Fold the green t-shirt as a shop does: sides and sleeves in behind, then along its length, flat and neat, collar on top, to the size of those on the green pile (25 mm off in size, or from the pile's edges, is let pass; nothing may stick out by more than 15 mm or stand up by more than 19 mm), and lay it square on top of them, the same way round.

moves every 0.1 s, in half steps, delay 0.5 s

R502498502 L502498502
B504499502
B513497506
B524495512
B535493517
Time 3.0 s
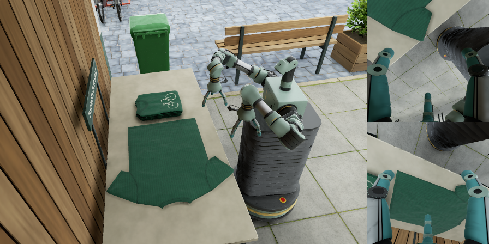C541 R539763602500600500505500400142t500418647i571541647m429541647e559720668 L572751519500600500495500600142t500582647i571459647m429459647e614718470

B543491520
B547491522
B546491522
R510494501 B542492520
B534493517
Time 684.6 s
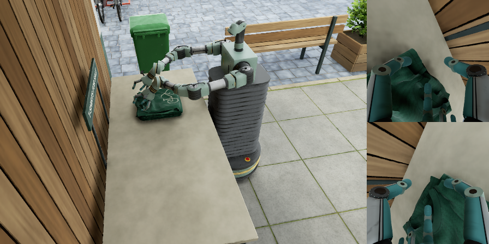C541 R401801693433573489572568513076t500454647i540523647m460523647e484753755 L409801646433573489428432488076t500546647i540477647m460477647e510753617

R476502495499500512500 L478502496499500512500
R478500496499500512500 L480500496499500512500
R480498496499500510500 L480498496499500510500
R482496498497500508500 L482496496499500508500
R484496498497500508500 L484496496499500508500
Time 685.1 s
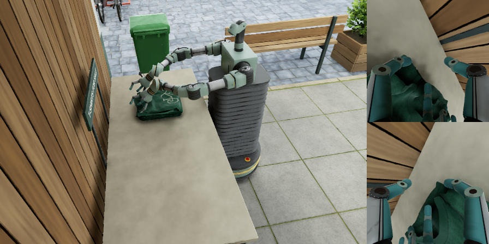C541 R395803691428568488567573511076t500454647i540523647m460523647e484756752 L403803645428568488433427489076t500546647i540477647m460477647e509756621

R486494498 L488494497499500508500
R488492497499500506500t500499500i501501500m499500500 L490492497t500501500
R490480499 L492480497
R492468501t500499500i502501500m499501500 L494468495i501499500m499499500
R493456505500500500500t500499500 L497456494500500500500
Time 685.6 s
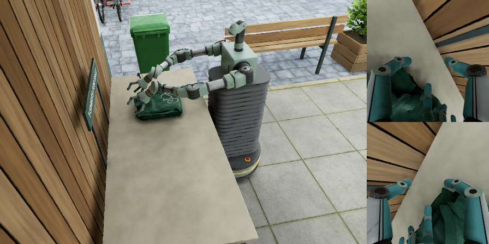C541 R390803691423563487562578511076t500454647i540523647m460523647e484758749 L398803644423563487438422489076t500546647i540477647m460477647e508758624

R497450508500500498500t500498500m498501500 L501448492500500498500t500502500i502499500m498499500
R503444510501500494500 L505444491501500494500
R509442513501500490500t500498500i502501500m498501500 L513442491501500490500i502499500m498499500
R520442516504500486500 L527444491502500486500
R532442520504500484500t500498500m498501500 L539442490502500484500t500502500i502499500m498499500
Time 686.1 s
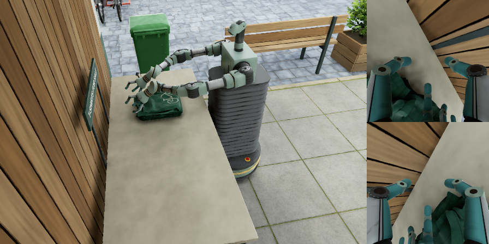C541 R387800690421560487560580510078t500453647i541524647m459524647e484757747 L395800643421561487440420490077t500547647i540477647m460477647e508757627

R550442524504500482500 L555442490504500482500
R561442529502500480500t500498500i502501500m498501500 L569440492504500480500t500502500i502499500m498499500
R573444532504500480500 L581442495504500480500
R579444533504500478500t500498500i502501500m498501500 L587444496502500478500t500502500i502499500m498499500
R581448533504500478500e507454549 L587448496502500478500e520458452
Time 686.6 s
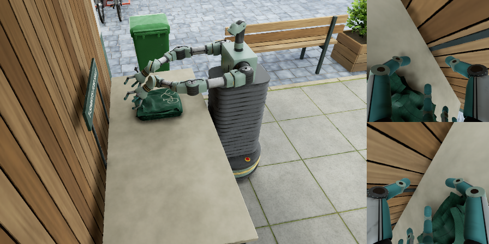C541 R387790693425565487564576511083t500451647i543525647m457525647e484751748 L396790641425565487436424489082t500549647i542476647m458476647e507751626

R579450531504500478500 L585452496502500478500e521456456
R575454531504500478500 L583456497504500480500
R573458528504500480500 L579458497504500480500
R572462526504500480500 L577462499504500480500
R570464524502500482500 L572464500502500480500
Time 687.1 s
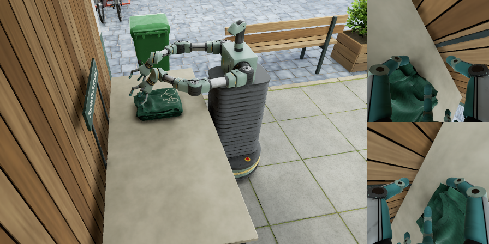C541 R400780698434574489573567513087t500448647i545526647m455526647e484743758 L410780640434574489427433487087t500552647i544474647m456474647e510744614

R568468522502500482500 L570468500502500482500
R564470521502500484500 L568470502502500484500
R560474519504500484500 L564474501502500484500
R556476518504500486500 L560476503502500486500
R551480514503500488500 L554480502501500488500
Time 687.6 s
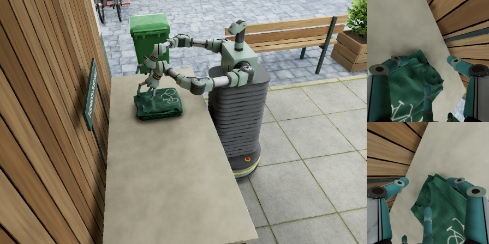C541 R414772704444583491581556514088t500448647i545526647m455526647e485734767 L425772639444582491419443486088t500552647i545474647m455474647e515735605

R545484513501500490500 L546484501501500490500
R531490510501500492500 L532490502
hold
L510496501
R504496500
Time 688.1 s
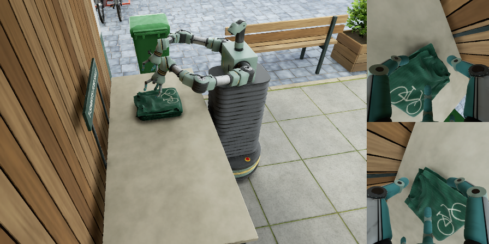C541 R426767708453588492587548515088t500448647i545526647m455526647e487728773 L438767640453588492413452485088t500552647i545474647m455474647e518729600

hold
hold
R513500493 L492498503502500500500
R521506488t500499500i501501500 L479502506504500502500
R530510481 L469506511506502505500
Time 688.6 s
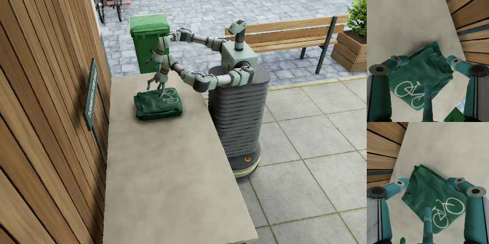C541 R431766709457590493589544515088t500448647i545526647m455526647e488725775 L443766640456590492412456485088t500552647i545474647m455474647e520726598

R537512476m499501500 L462510512505502507500t500499500i499501500m501501500
R541516472500500498500 L458512513507502507500i499500500m501500500
R546518471t500499500i501501500 L454514513507502509500
R548522469 L452518515507502509500
R548524465t500499500i502501500m499501500 L450522516507502511500i499501500m501501500
R550528463500500498500 L448526514509502511500t500499500
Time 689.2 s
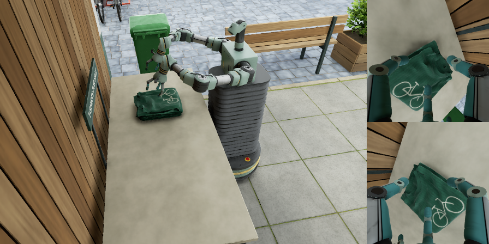C541 R433767708457590493589544515089t500447647i545526647m455526647e488725775 L440767641456589494412455484088t500552647i545474647m455474647e519728600

R551530461t500499500m498501500 L448528514509502511500
R553534460 L448532512509502511500t500495499i495503499m505503499
R551536459500500498500t500498500i501500500 L450534512509502511500t500499500i499501500m501500500
R551538459 L452538513511504511500
R549538459500500498500i502501500m499500500 L454540511511504513500t500501500m499499500
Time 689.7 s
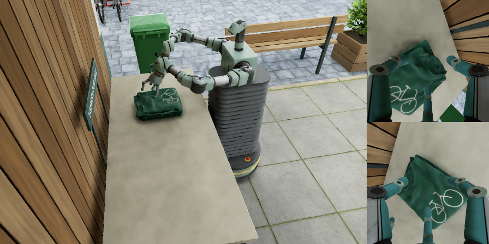C541 R441771702457590493589543515091t500446647i546527647m454527647e488725773 L430770644451587498414452484086t500551647i544474647m456474647e515733604

R547540459500500498500 L459542509511504513500
R545540457 L463542508509502513500t500499500
R543542459500500498500 L467542506509502511500
R541542460 L469544505509502511500
R538542462 L473542503511502511500
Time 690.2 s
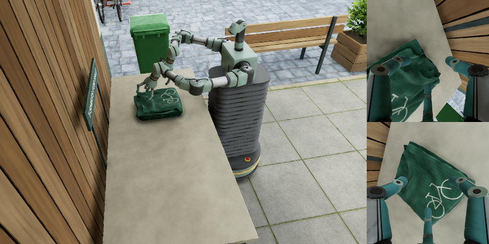C541 R450778694458591493589542515095t500444647i548528647m452528647e487726768 L419777646446584505417447482081t500549647i542476647m458475647e512740610

R534542464 L477542503511502509500
R530542465 L482542502511502509500
R528542469 L484542502509504507500
R525538471 L488542501509504507500
R523536474 L490540501509502505500
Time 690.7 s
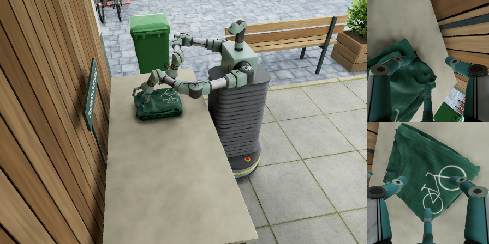C541 R459787686459591493590541515096t500444647i549528647m452528647e485729760 L411786648440579511421442480081t500549647i542476647m458475646e511748613

R521532476 L494538501508502505500
R516530480 L496532500506502505500
R512524487 L500524500
R507520493 L502516500
R504518498 L502512502502500502500
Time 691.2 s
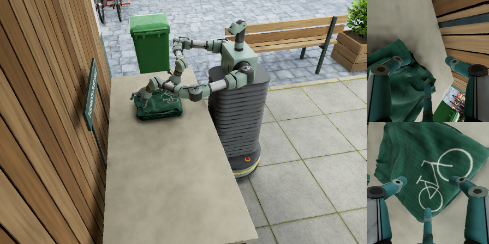C541 R464795679460591493590541515096t500444647i549528647m452528647e484733752 L406794649436575518424440477081t500549647i542476647m458475646e511755615

R504520500 L504512502
R502522502 L506512503
R502524502 L506512501
R502524502 L506512501
R502524500 L504512500
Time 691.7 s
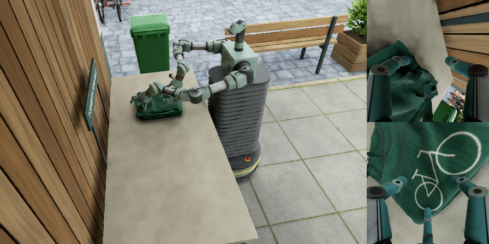C541 R467802675460591493590541515096t500444647i549528647m452528647e484737748 L405801648434572521425439476081t500549647i542476647m458475646e512760615

R502520500 L504510500
R502518500 L504508502
hold
Rm499501500
hold
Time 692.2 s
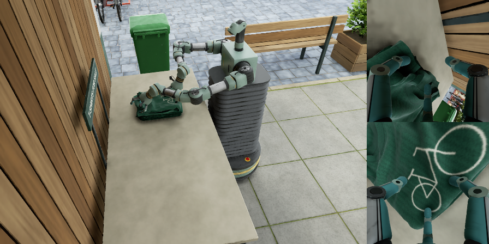C541 R467806675460591493590541515096t500444647i549528647m452528647e484740748 L405804649434572522425438475081t500549647i542476647m458475646e512762615

hold
hold
Ri500500499
Rm499502500
R502500502
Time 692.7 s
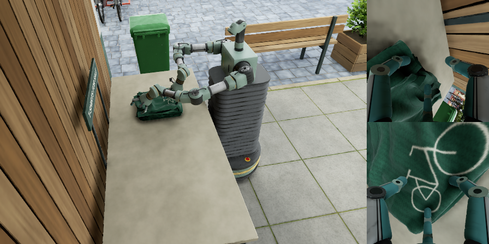C541 R467810675460591493590541515096t500444647i549528647m452527647e484743748 L405806649434572522425438475081t500549647i543476647m458475646e512763616

Ri500501500
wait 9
Ri501501501m500500499
hold
hold
hold
hold
Rm500501501
hold
hold
hold
Ri500500499
hold
hold
hold
Rm500499500
Rm500499500
hold
Rm500501500
hold
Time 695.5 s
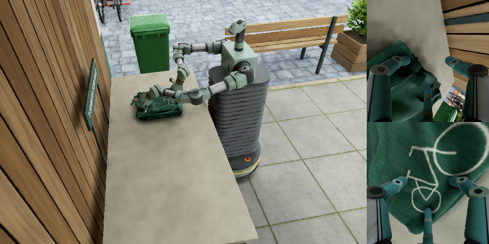C541 R467810675460591493590541515097t500444647i549528646m451528647e484743748 L405806649434572522425438475081t500549647i543476647m458475646e512763616

Ri500501501 L506498501
R502500500
R502502500 L506502501
R502504500
R502504502 L504504502
R502504502 L504504502
Li500499500
L506500501
hold
R502500500i501500500
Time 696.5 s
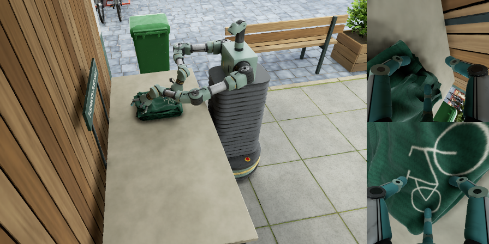C541 R467811675460591493590541515097t500444647i549528647m451528647e483744748 L405807649434572522425438475081t500549647i543476647m458475646e512763616

Ri501500499 Li500499500
hold
hold
hold
Ri501501500
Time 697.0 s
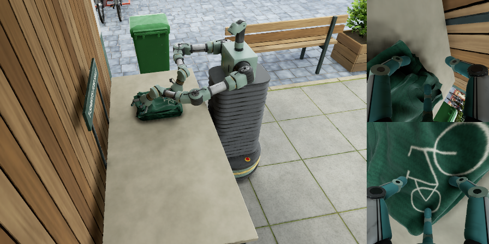C541 R467811675460591493590541515096t500444647i549528647m451528647e484744748 L405807649434572522425438475081t500549647i542476647m458475646e512764616

Rm499501500
hold
R502500502 L504500502
R502502502
L504502502
R502502500
Ri500501501 L504500504
R502500500 L501498506
L501498508
L501496508
Ri501502500 L501496510
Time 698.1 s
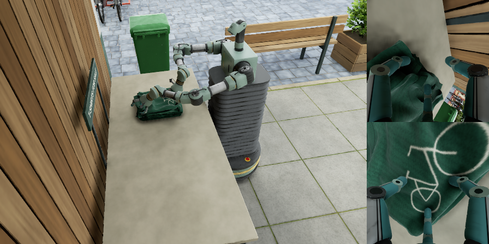C541 R467812675460591493590541515097t500444647i549528646m451528647e483744748 L405808649434572522425438475081t500549647i542476647m458475646e512764616

Rm499502500 L503496510
L503496512
Ri501501500 L503496512
L501496512
L501498510
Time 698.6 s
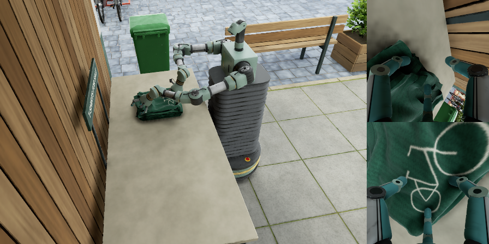C541 R467812675460591493590541515097t500444647i549528647m451528647e483745748 L405808650434572522425438476081t500549647i542475647m458475646e512764617

L501498510
L503498510
L503496510
Rm500501500 L503496508i499500500
L501496508
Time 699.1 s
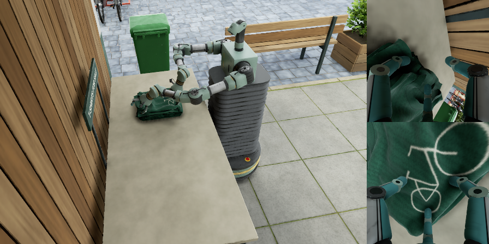C541 R467812675460591493590541515097t500444647i549529647m451529647e483745748 L404808652434572522425438475082t500549647i543475647m458475646e512764618

Ri501500499
hold
Rm500500499
hold
hold
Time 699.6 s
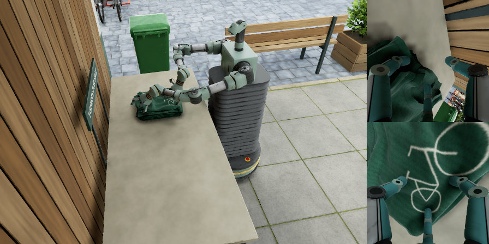C541 R467812675460591493590541515097t500444647i549529647m451529647e484745748 L404808653434572522425438475082t500549647i543475647m458475646e511764620

Rm499501500
hold
Ri500501501m499501501
hold
Li499501500m500501500
L506488501
R502500500 L506480501t500499500m501501500
R502502500 L506470501
R502504500 L504464500i499500500
L504458500
Rm500501500 L504456498
L504458498t500499500m501500500
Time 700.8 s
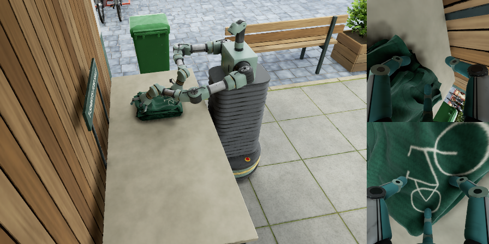C541 R467812675460591493590541515097t500444647i549528647m451528647e484745748 L404808654434572522425438476081t500549647i542476647m458476646e511764621

L506462497e494476497
L506468497t500496500i495503500m505503500
L506474497498500500500t500498500i498501500m502501500
L512482497490498497500t500495499i494503499m506503499
Ri501500499 L520488498481494494500t500488498i486508497m514508497
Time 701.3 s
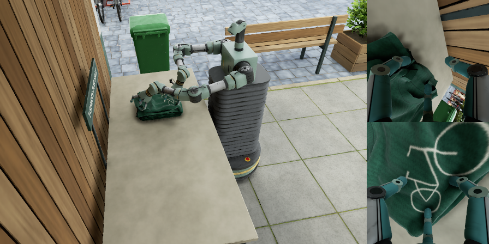C541 R467813675460591493590541515097t500444647i549528647m451528647e484745748 L404802654434572522425438475080t500548647i542476647m458476646e511761619

R502498502 L532492498473490491500t500497500i497502500m503502500
L542496499469488490500t500491499i489507498m511507498
L549496497467488490500t500502501i503498502m497498502
L551496498469488490500t500500501i502499501m498499501
L547498497471490491500t500502501
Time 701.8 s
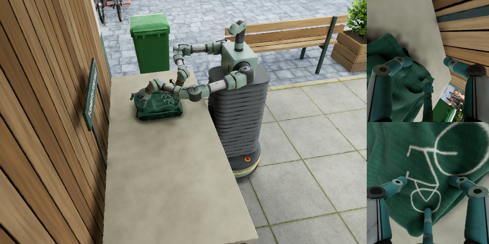C541 R467813675460591493590541515097t500444647i549528647m451528647e484745748 L404797653434572521425438476072t500544647i538478647m462478646e510757617

Ri500501501 L540500501475492493500
L532504502482494496500
L526510505
L520518504
Ri501501500 L518524504
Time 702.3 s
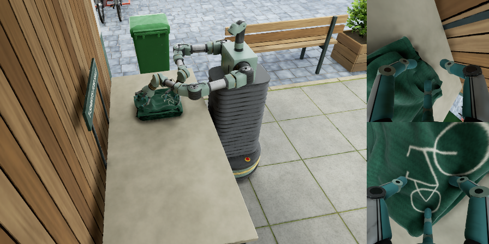C541 R467813675460591493590541515097t500444647i549528646m451528647e484745748 L412796652438578501423439483057t500538646i531482646m469482646e510753617

L514526504
L511524505
hold
hold
hold
